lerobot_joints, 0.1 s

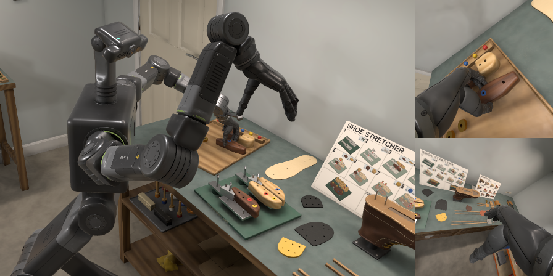R joints 128 48 -64 82 -94 115 -147, 422 -305 579, 0 0 -100, 100 0 0, 96, tips 15 -12 123, 21 106 124, 4 106 125, -13 107 122, -28 104 102. L joints 89 74 -113 87 58 -54 77, 461 541 33, -9 -9 -99, -68 -72 13, 42, tips 15 -17 124, 24 -76 126, 6 -73 126, -10 -41 66, -21 -39 60. Torso joints 303. Base. Camera 212 -1266 1022, 7 88 -47, 100 -5 6
{"right_j1.pos": 128.5, "right_j2.pos": 48.0, "right_j3.pos": -64.2, "right_j4.pos": 82.1, "right_j5.pos": -94.0, "right_j6.pos": 115.2, "right_j7.pos": -146.9, "right_grip.pos": 100, "right_thumb_x.pos": 15.0, "right_thumb_y.pos": -12.0, "right_thumb_z.pos": 123.1, "right_index_x.pos": 21.1, "right_index_y.pos": 105.6, "right_index_z.pos": 124.2, "right_middle_x.pos": 4.0, "right_middle_y.pos": 106.3, "right_middle_z.pos": 125.3, "right_ring_x.pos": -12.5, "right_ring_y.pos": 106.7, "right_ring_z.pos": 121.6, "right_little_x.pos": -28.1, "right_little_y.pos": 104.4, "right_little_z.pos": 102.2, "left_j1.pos": 89.4, "left_j2.pos": 74.4, "left_j3.pos": -112.9, "left_j4.pos": 87.3, "left_j5.pos": 58.1, "left_j6.pos": -53.6, "left_j7.pos": 76.6, "left_grip.pos": 44, "left_thumb_x.pos": 15.1, "left_thumb_y.pos": -17.4, "left_thumb_z.pos": 124.4, "left_index_x.pos": 23.5, "left_index_y.pos": -76.4, "left_index_z.pos": 125.6, "left_middle_x.pos": 6.5, "left_middle_y.pos": -73.4, "left_middle_z.pos": 125.5, "left_ring_x.pos": -9.7, "left_ring_y.pos": -40.6, "left_ring_z.pos": 66.4, "left_little_x.pos": -21.2, "left_little_y.pos": -39.0, "left_little_z.pos": 59.7, "t1.pos": 302.6, "forward.pos": 0.0, "left.pos": 0.0, "turn_left.pos": 0.0}

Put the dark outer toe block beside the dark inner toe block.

{"right_j1.pos": 128.5, "right_j2.pos": 48.0, "right_j3.pos": -64.2, "right_j4.pos": 82.2, "right_j5.pos": -94.0, "right_j6.pos": 115.2, "right_j7.pos": -146.9, "right_grip.pos": 100, "right_thumb_x.pos": 14.9, "right_thumb_y.pos": -12.0, "right_thumb_z.pos": 123.1, "right_index_x.pos": 21.1, "right_index_y.pos": 105.6, "right_index_z.pos": 124.3, "right_middle_x.pos": 3.9, "right_middle_y.pos": 106.3, "right_middle_z.pos": 125.3, "right_ring_x.pos": -12.6, "right_ring_y.pos": 106.7, "right_ring_z.pos": 121.6, "right_little_x.pos": -28.2, "right_little_y.pos": 104.3, "right_little_z.pos": 102.2, "left_j1.pos": 89.5, "left_j2.pos": 74.4, "left_j3.pos": -112.9, "left_j4.pos": 87.3, "left_j5.pos": 58.1, "left_j6.pos": -53.6, "left_j7.pos": 76.6, "left_grip.pos": 38, "left_thumb_x.pos": 15.6, "left_thumb_y.pos": -24.9, "left_thumb_z.pos": 123.4, "left_index_x.pos": 23.5, "left_index_y.pos": -72.3, "left_index_z.pos": 125.1, "left_middle_x.pos": 6.5, "left_middle_y.pos": -71.3, "left_middle_z.pos": 125.3, "left_ring_x.pos": -10.5, "left_ring_y.pos": -40.6, "left_ring_z.pos": 65.9, "left_little_x.pos": -21.4, "left_little_y.pos": -39.0, "left_little_z.pos": 59.4, "t1.pos": 302.6, "forward.pos": 0.0, "left.pos": 0.0, "turn_left.pos": 0.0}
